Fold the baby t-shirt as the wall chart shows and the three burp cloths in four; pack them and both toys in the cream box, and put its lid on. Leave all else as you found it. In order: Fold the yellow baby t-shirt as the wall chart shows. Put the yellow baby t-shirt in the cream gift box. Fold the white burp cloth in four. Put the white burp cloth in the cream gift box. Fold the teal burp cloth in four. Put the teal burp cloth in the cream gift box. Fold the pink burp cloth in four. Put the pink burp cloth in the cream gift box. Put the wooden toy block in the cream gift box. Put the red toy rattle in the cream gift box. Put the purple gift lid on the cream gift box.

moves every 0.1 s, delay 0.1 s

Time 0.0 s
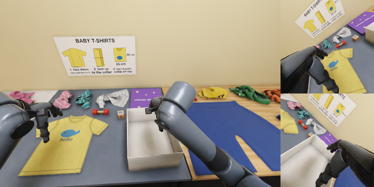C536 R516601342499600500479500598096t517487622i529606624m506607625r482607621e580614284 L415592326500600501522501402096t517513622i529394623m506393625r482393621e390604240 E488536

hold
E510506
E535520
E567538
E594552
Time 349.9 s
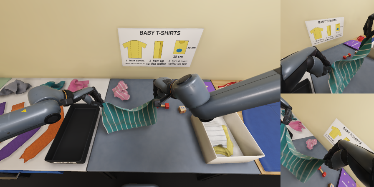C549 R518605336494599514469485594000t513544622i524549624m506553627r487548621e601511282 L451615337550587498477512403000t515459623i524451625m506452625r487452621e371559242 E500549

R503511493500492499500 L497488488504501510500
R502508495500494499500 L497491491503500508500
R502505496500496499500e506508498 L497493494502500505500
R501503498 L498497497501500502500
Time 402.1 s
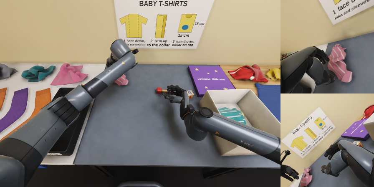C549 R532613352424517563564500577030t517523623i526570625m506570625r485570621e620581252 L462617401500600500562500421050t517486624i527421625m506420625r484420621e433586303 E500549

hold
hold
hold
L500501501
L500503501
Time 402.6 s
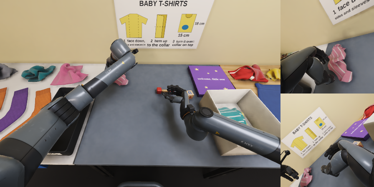C549 R532613352424517563564500577030t517523623i526570625m506570625r485570621e620581252 L462617401500600500562500421050t517486624i527421625m506420625r484420621e433586303 E500549

L500504501
L499506501500499500500
L499506502
L500506502501499500500
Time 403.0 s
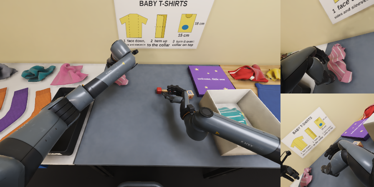C549 R532613352424517563564500577030t517523623i526570625m506570625r485570621e620581252 L462619402500600500562500422050t517486624i527421625m506420625r484420621e434586303 E500549

L500505501501499500500
L500505501500499500500
L500505501
L500506502500499500500
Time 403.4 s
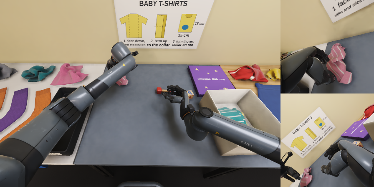C549 R532613352424517563564500577030t517523623i526570625m506570625r485570621e620581252 L462621402500600500563500423050t517486624i527421625m506420625r484420621e435587303 E500549

L500506501
L500505501500499500500
L499506501
L499506501500499500500
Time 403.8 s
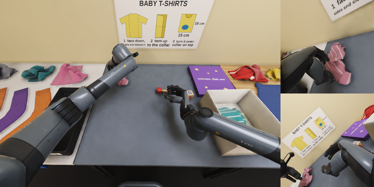C549 R532613352424517563564500577030t517523623i526570625m506570625r485570621e620581252 L462624403500600500564500423050t517486624i527421625m506420625r484420621e436587303 E500549

L500506501500499500500
L500506501500499500500
L500505501500499500500
L500505501
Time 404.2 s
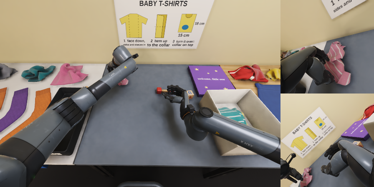C549 R532613352424517563564500577030t517523623i526570625m506570625r485570621e620581252 L462626404500600500565500424050t517486624i527421625m506420625r484420621e437587303 E500549

L500505501500499500500
L500506501
L500506501
L500506500
